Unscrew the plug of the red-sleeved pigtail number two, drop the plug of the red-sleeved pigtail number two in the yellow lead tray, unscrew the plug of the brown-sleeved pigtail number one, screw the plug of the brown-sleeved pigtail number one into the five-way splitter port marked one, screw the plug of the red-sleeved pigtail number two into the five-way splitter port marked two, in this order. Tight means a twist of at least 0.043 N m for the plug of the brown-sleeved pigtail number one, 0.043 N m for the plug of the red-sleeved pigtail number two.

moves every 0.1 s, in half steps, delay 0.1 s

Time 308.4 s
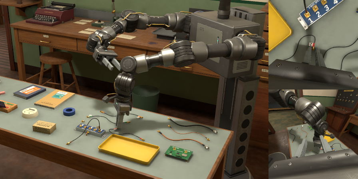C523 R481652658554533423427474437045e493619763 L484712625486599496473500596014e554625637

L500510500
L500506500
hold
hold
L500502500500500500486
hold
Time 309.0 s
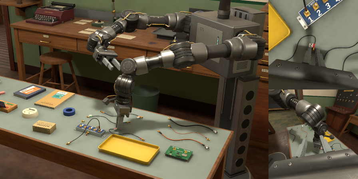C523 R481652658554533423427474437045e493619763 L484714625486599496473500596014e554627637

hold
hold
hold
hold
L500488498499500504500
L502474498498502508500
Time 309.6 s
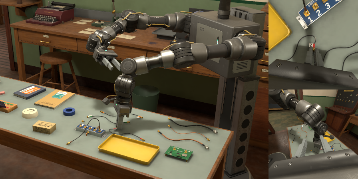C523 R481652658554533423426474437045e493619763 L484714625486599496473500596007e554627637

L503462496498504512500
L505458497498504512500
L504454499497504514500e531454447
L504450499497504516500e533452450
L505444497496504518500e535454450
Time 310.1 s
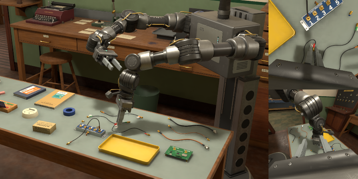C523 R481652657554533423427474437045e493619763 L485706625478597494476500597008e559619626

L505438497498504518500e537458452
L507434497498506520500e543454452
L507430497495508522500
L507428497495510523500
L507430497497512524500
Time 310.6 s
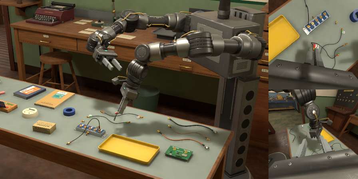C523 R481652657554533423427474437045e493619763 L486691624462592492480500598007e569607614

L506438499497514524500
L508446500499518524500
L505458503499522524500
L507472504499526524500e553502452
L507482506499530524500e550508455
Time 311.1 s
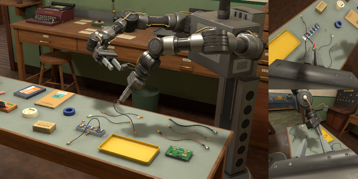C523 R481652658554533423427474437045e493619763 L488676624443582497493499600007e582602603

L509488506501534525500
L511494508501536523500
L511494508501536525500
L511494508499534524500
L511492508499534524500
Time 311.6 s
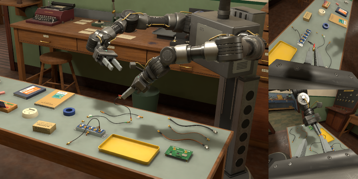C523 R481652657554533423427474437045e493619763 L490673625429569514521501598007e594606592

L511492508499534522500
L511492508501532523500
L511492508502532521500
L511492506500530520500e526522485
R503502496 L511492506500528518500e519516490
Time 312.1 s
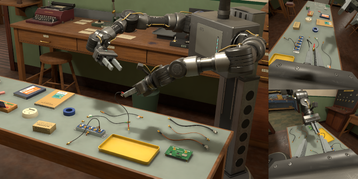C523 R481652657554533423426474437045e493619763 L492671627424555534546508588007e603615585

R506502491 L511496506500526518500
R510504484 L509496506501524516500
R512506480498500500500 L509496504501522515500
R516510475 L507494504501520513500
R518510473 L507496506499518512500
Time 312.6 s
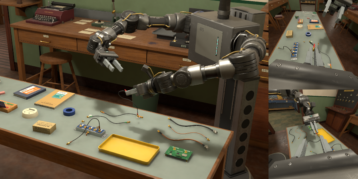C523 R483653654554533423427474437045e494620760 L495670629426544552563517576007e606620583

R518510471 L507496506499518512500
R518510473 L507496504500516510500
R517508475 L507498504500514508500
R515508479498500498500 L505496503500512508500
R512506482 L505496503500510508500
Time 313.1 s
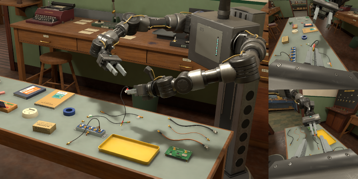C523 R487655648554532423426474437045e496622755 L496669630431537561571523566007e607622583

R509506488 L504498503500510508500
R506500493
L502500500
hold
hold
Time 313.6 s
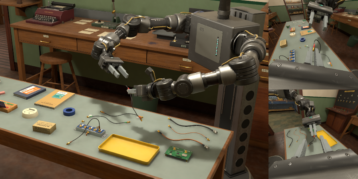C523 R488656645555531422426474437045e496623753 L497669630433534565574526562007e607624583

hold
hold
hold
R500500500
hold
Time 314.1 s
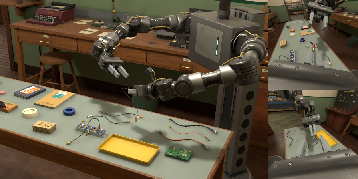C523 R488656645555531422426474437045e496623754 L497669630433534565574526562007e607624583

hold
hold
hold
hold
hold
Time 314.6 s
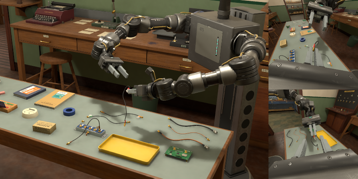C523 R488656645555531422426474438045e496623753 L497669630432534565574526562007e607624583

hold
hold
hold
hold
hold
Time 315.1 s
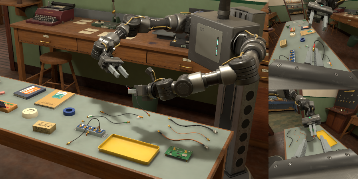C523 R488656645555531422426474438045e496623753 L497669630432534565574526562007e607624583

hold
hold
hold
hold
hold
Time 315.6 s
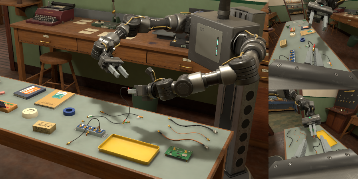C523 R488656645555531422426474438045e496623753 L497669630432534565574526562007e607624583

hold
hold
hold
hold
hold
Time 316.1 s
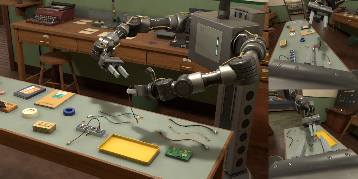C523 R488656645555531422426474438045e496623753 L497669630432534565574526562007e607624583

hold
hold
hold
hold
hold
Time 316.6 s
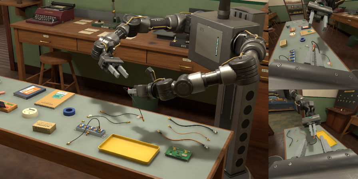C523 R488656645555531422426474438045e496623753 L497669630432534565574526562007e607624583

hold
hold
hold
hold
hold
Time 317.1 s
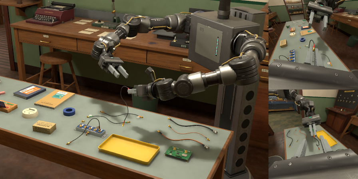C523 R488656645555531422426474438045e496623753 L497669630432534565574526562007e607624583

hold
hold
hold
hold
hold
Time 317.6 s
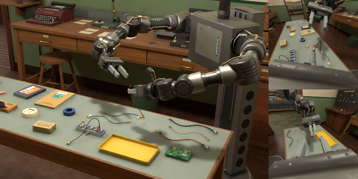C523 R488656645555531422426474438045e496623753 L497669630432534565574526562007e607624583

hold
hold
hold
hold
hold
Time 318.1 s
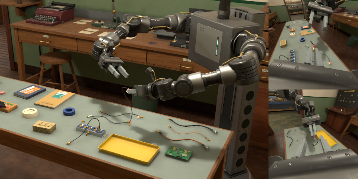C523 R488656645555531422426474438045e496623753 L497669630432534565574526562007e607624583

hold
hold
hold
hold
hold
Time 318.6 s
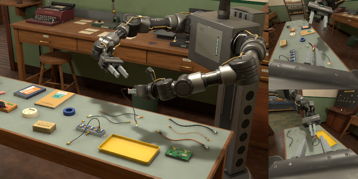C523 R488656645555531422426474438045e496623753 L497669630432534565574526562007e607624583

hold
hold
hold
hold
hold
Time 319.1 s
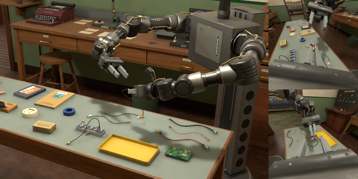C523 R488656645555531422426474438045e496623753 L497669630432534565574526562007e607624583

hold
hold
hold
hold
hold
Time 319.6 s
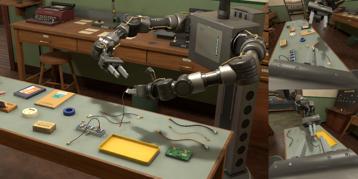C523 R488656645555531422426474438045e496623753 L497669630432534565574526562007e607624583

hold
hold
hold
hold
hold
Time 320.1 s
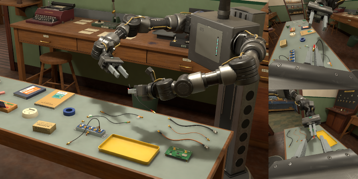C523 R488656645555531422426474438045e496623753 L497669630432534565574526562007e607624583

hold
hold
R504508493 L500498502511504508500
R510516484498500500497 L497498504521508517500
R513522476496500497500 L498500500526510522500
